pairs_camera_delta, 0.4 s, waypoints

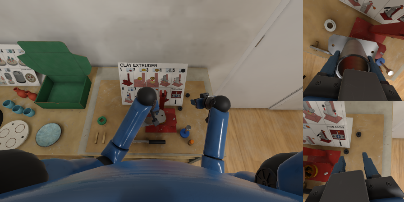R 260 -1 838, -13 -7 99, 97 -21 11, 48. L -13 66 774, 2 38 93, 98 -21 6, 71. Base. Camera 940, 0 -48 -88

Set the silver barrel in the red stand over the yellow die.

R: position x=+0 y=+0 z=+0 rotation rx=+0.0 ry=-0.1 rz=+0.0 | L: position x=+69 y=-12 z=+18 rotation rx=-3.2 ry=+4.2 rz=+11.5 grip=-10 | base forward=+0 left=+0 turn_left=+0.0
